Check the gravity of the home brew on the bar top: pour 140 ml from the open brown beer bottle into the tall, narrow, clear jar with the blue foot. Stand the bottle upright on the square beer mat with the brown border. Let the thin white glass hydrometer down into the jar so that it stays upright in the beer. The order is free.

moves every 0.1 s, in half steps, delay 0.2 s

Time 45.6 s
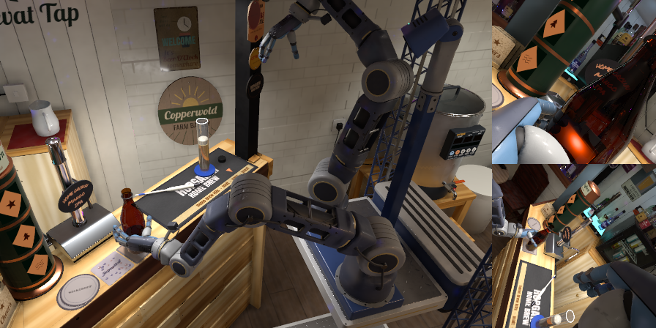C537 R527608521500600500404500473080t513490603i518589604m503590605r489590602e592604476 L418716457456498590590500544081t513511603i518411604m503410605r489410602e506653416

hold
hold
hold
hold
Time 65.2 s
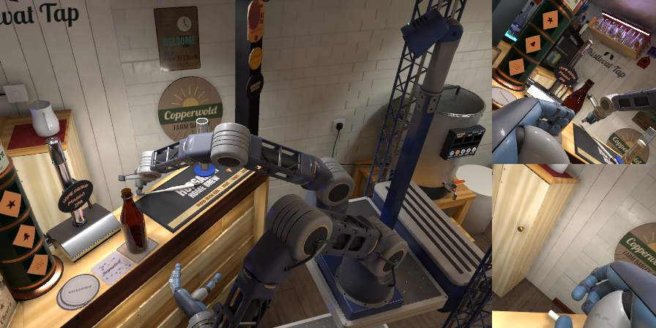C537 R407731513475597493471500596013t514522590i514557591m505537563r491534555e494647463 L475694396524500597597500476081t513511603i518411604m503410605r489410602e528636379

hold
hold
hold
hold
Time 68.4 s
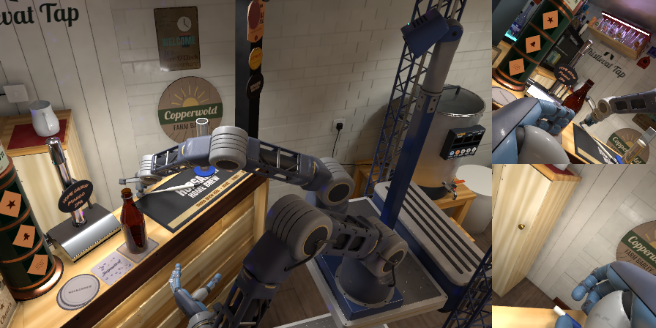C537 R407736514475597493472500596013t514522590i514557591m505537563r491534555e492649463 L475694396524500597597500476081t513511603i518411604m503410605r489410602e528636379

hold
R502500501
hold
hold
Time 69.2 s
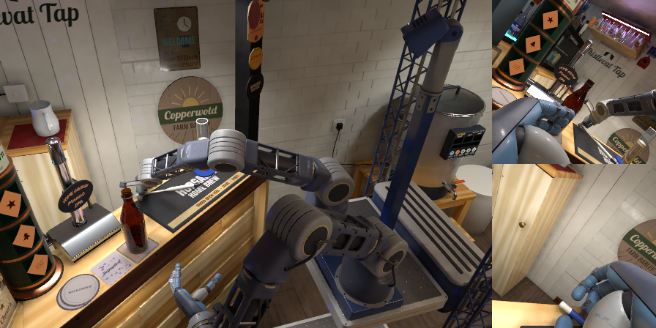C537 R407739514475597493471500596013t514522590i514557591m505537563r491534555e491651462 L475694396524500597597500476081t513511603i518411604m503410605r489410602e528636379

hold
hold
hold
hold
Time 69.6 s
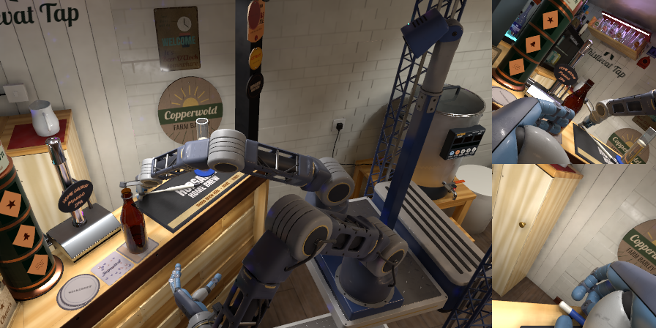C537 R407739514475597493471500596013t514522590i514557591m505537563r491534555e491651462 L475694396524500597597500476081t513511603i518411604m503410605r489410602e528636379

hold
hold
hold
hold
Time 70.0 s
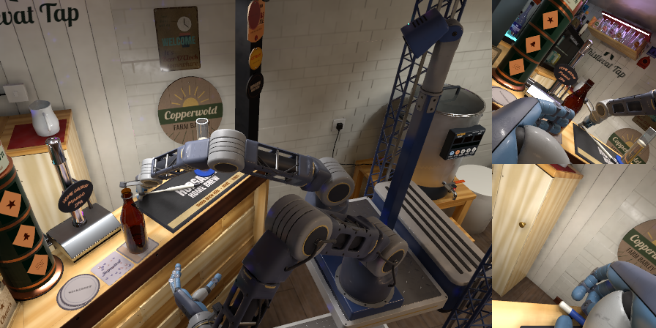C537 R407739514475597493471500596013t514522590i514557591m505537563r491534555e491651462 L475694396524500597597500476081t513511603i518411604m503410605r489410602e528636379

hold
hold
hold
hold
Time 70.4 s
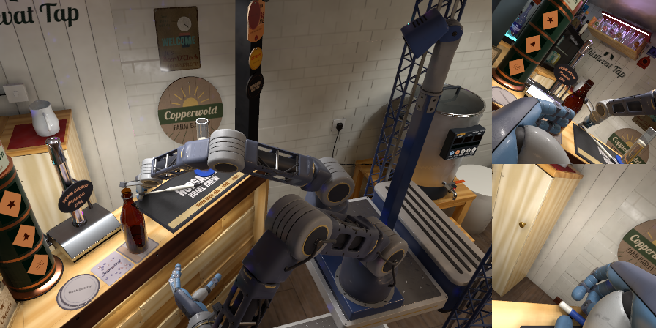C537 R407739514475597493471500596013t514522590i514557591m505537563r491534555e491651462 L475694396524500597597500476081t513511603i518411604m503410605r489410602e528636379

hold
hold
hold
hold
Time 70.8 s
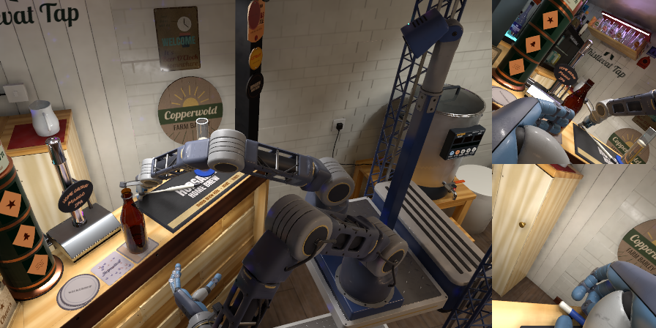C537 R407739514475597493471500596013t514522590i514557591m505537563r491534555e491651462 L475694396524500597597500476081t513511603i518411604m503410605r489410602e528636379

hold
hold
hold
hold
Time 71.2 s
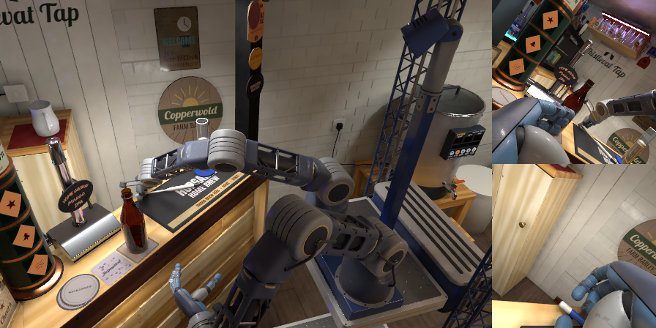C537 R407739514475597493471500596013t514522590i514557591m505537563r491534555e491651462 L475694396524500597597500476081t513511603i518411604m503410605r489410602e528636379

hold
hold
hold
hold
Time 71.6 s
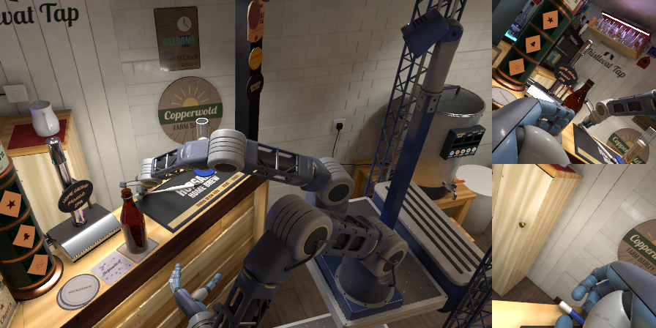C537 R407739514475597493471500596013t514522590i514557591m505537563r491534555e491651462 L475694396524500597597500476081t513511603i518411604m503410605r489410602e528636379

hold
hold
hold
hold
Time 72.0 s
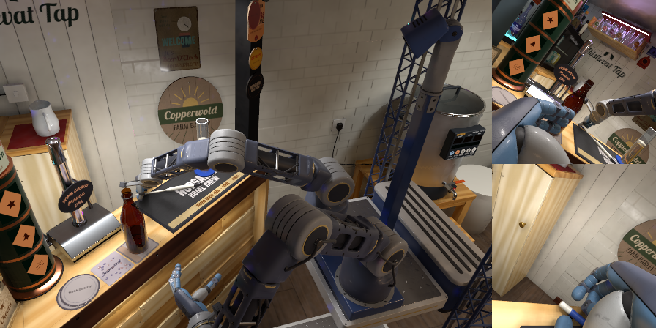C537 R407739514475597493471500596013t514522590i514557591m505537563r491534555e491651462 L475694396524500597597500476081t513511603i518411604m503410605r489410602e528636379

hold
hold
hold
hold
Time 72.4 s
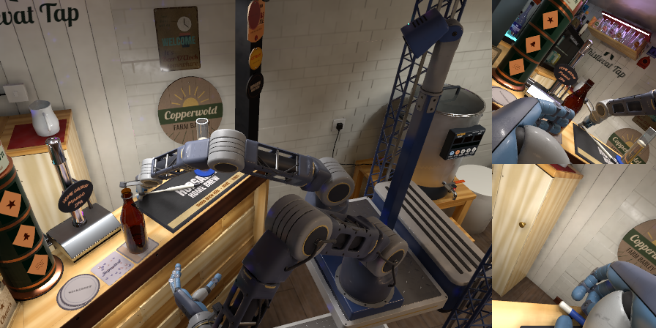C537 R407739514475597493471500596013t514522590i514557591m505537563r491534555e491651462 L475694396524500597597500476081t513511603i518411604m503410605r489410602e528636379

hold
hold
hold
hold
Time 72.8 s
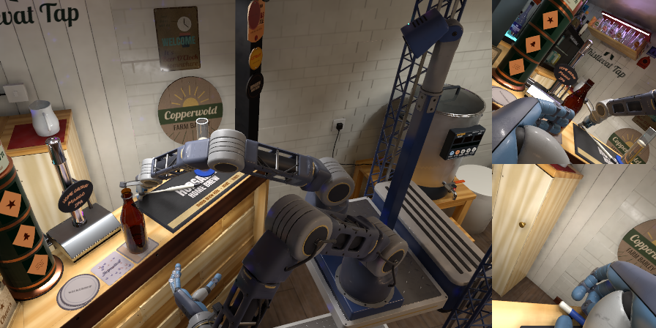C537 R407739514475597493471500596013t514522590i514557591m505537563r491534555e491651462 L475694396524500597597500476081t513511603i518411604m503410605r489410602e528636379

hold
hold
hold
hold
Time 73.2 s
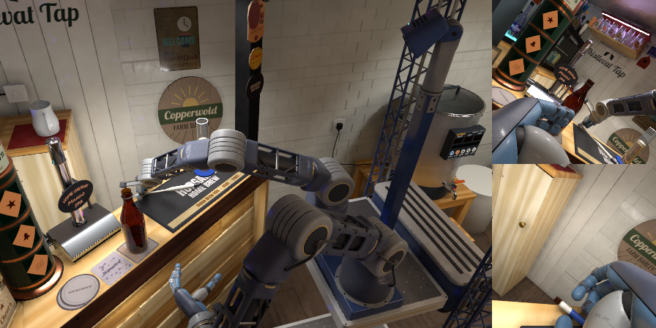C537 R407739514475597493471500596013t514522590i514557591m505537563r491534555e491651462 L475694396524500597597500476081t513511603i518411604m503410605r489410602e528636379

hold
hold
hold
hold
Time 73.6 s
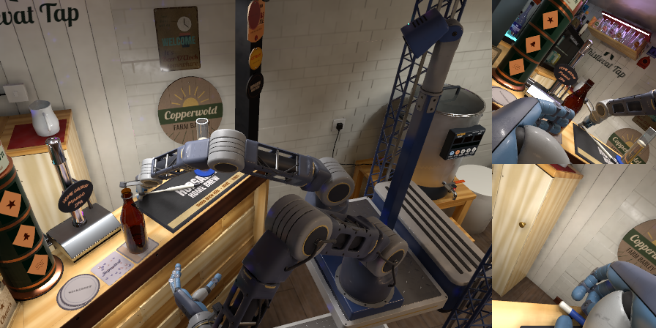C537 R407739514475597493471500596013t514522590i514557591m505537563r491534555e491651462 L475694396524500597597500476081t513511603i518411604m503410605r489410602e528636379

hold
hold
hold
hold
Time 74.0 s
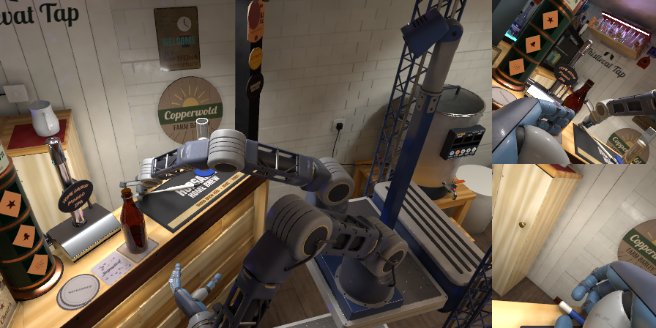C537 R407739514475597493471500596013t514522590i514557591m505537563r491534555e491651462 L475694396524500597597500476081t513511603i518411604m503410605r489410602e528636379

hold
hold
hold
hold
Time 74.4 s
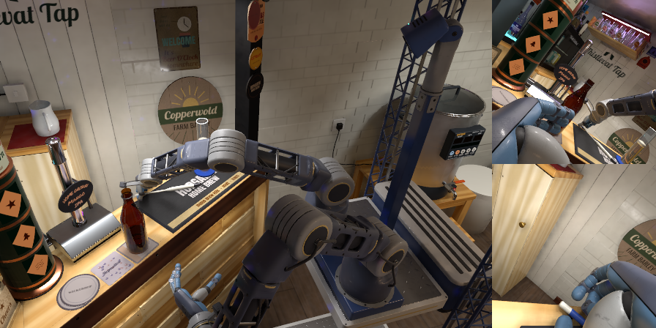C537 R407739514475597493471500596013t514522590i514557591m505537563r491534555e491651462 L475694396524500597597500476081t513511603i518411604m503410605r489410602e528636379

hold
hold
hold
hold
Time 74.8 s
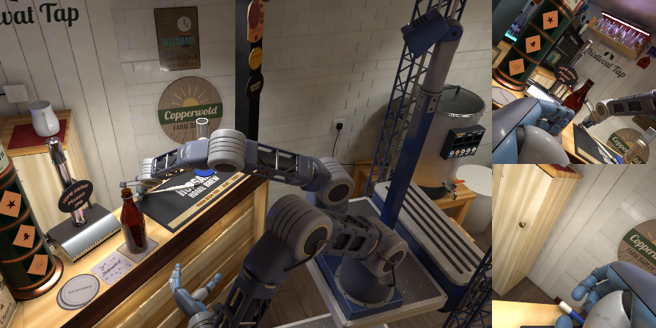C537 R407739514475597493471500596013t514522590i514557591m505537563r491534555e491651462 L475694396524500597597500476081t513511603i518411604m503410605r489410602e528636379

hold
hold
Rt500505500i500495500
hold
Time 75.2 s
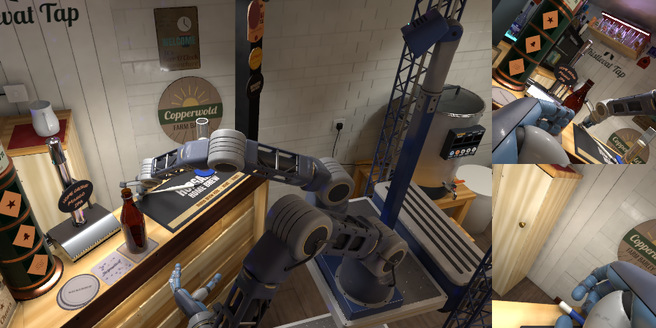C537 R407739514475597493471500596013t514522590i514557591m505537563r491534555e491651462 L475694396524500597597500476081t513511603i518411604m503410605r489410602e528636379

hold
Ri500495500
hold
Rt500501500i500495500
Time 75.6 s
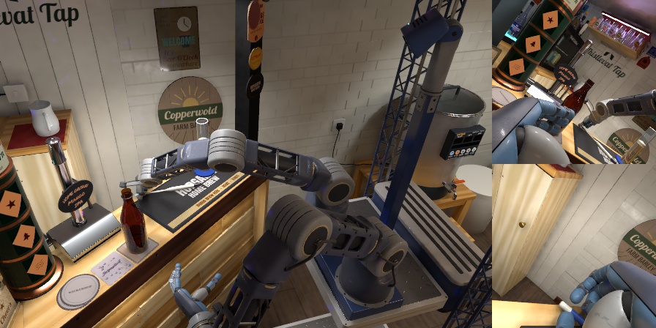C537 R407739514475597493471500596006t514526590i515553591m505537563r491534555e491651462 L475694396524500597597500476081t513511603i518411604m503410605r489410602e528636379

Rt500502500i500495500
Ri501495500
Rt501503500i501495500
Rt500504500i500496499
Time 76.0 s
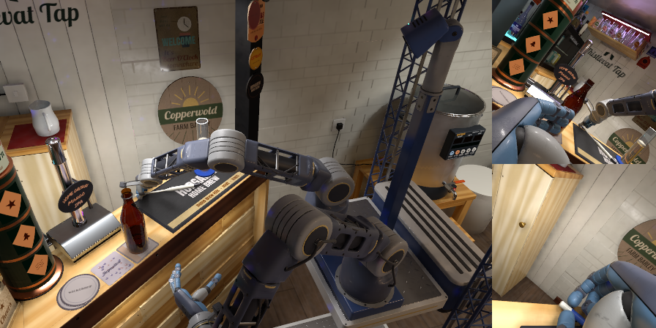C537 R407739514475597493471500596001t514528590i515547592m505537563r491534555e491651462 L475694396524500597597500476081t513511603i518411604m503410605r489410602e528636379

Rt500499500i500499500
Rt500502498i500498498m500500499
Rt501504497i501495497m500500497r500500497
hold
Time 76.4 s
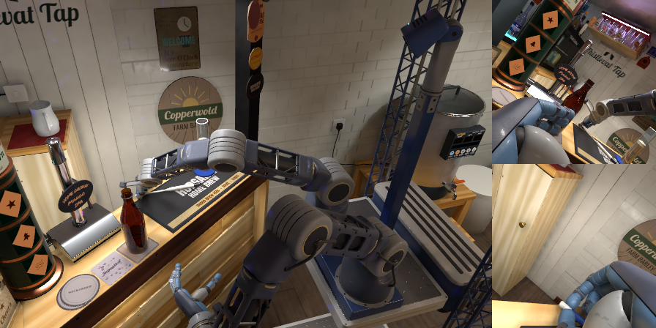C537 R407739514475597493471500596000t514529591i516545592m505537563r491534555e491651462 L475694396524500597597500476081t513511603i518411604m503410605r489410602e528636379

Rt501505499m500500497
Rm500500497r500500498
Rr500500498
Rm500500497r500500498
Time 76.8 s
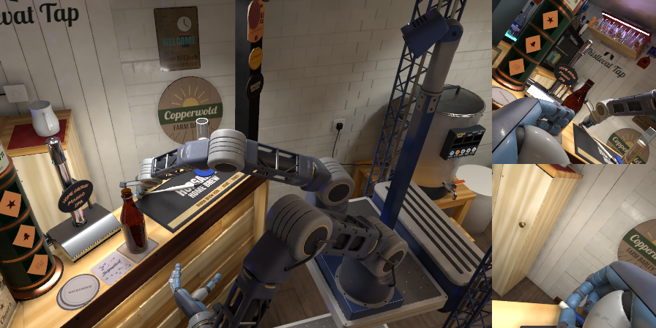C537 R407739514475597493471500596000t515530590i516543591m505537559r491534552e491651462 L475694396524500597597500476081t513511603i518411604m503410605r489410602e528636379

hold
Rt500504498m500500497r500501498
hold
hold
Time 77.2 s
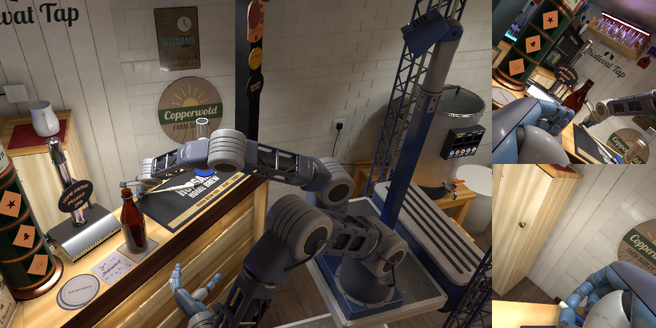C537 R407739514475597493471500596000t515530590i516544592m505537556r491534550e491651462 L475694396524500597597500476081t513511603i518411604m503410605r489410602e528636379

Rm500501498r500501498
hold
hold
hold
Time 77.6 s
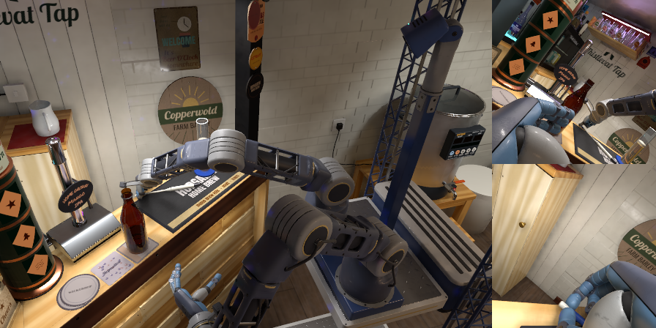C537 R407739514475597493471500596000t515530590i516544592m505537553r491535548e491651462 L475694396524500597597500476081t513511603i518411604m503410605r489410602e528636379

hold
hold
hold
Rr500499500
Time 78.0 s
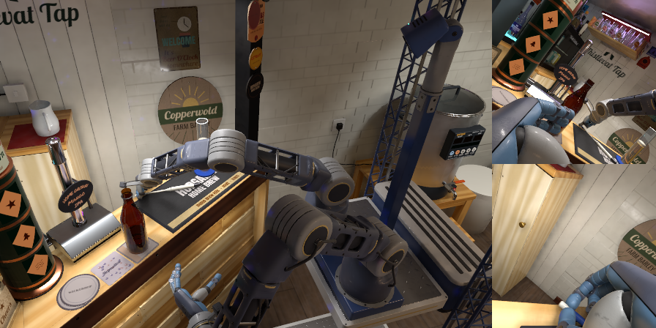C537 R407739514475597493471500596000t515530590i516544592m505538553r491536547e491651462 L475694396524500597597500476081t513511603i518411604m503410605r489410602e528636379

hold
hold
Rr500499500
hold
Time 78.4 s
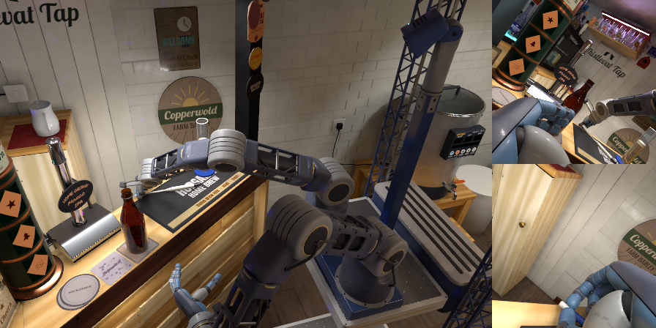C537 R407739514475597493471500596000t515530590i516544592m505538553r491535547e491651462 L475694396524500597597500476081t513511603i518411604m503410605r489410602e528636379

Rr500499501
hold
hold
hold
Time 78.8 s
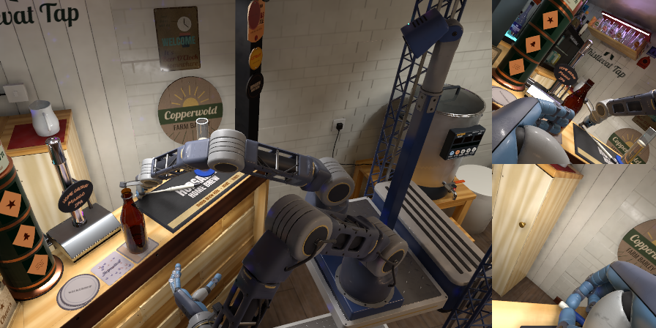C537 R407739514475597493471500596000t515530590i516544592m505538553r491534548e491651462 L475694396524500597597500476081t513511603i518411604m503410605r489410602e528636379

hold
hold
hold
hold
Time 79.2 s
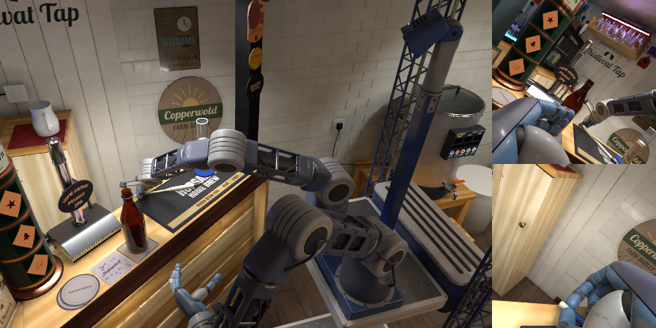C537 R407739514475597493471500596000t515530590i516544592m505538553r491534548e491651462 L475694396524500597597500476081t513511603i518411604m503410605r489410602e528636379

hold
hold
hold
hold
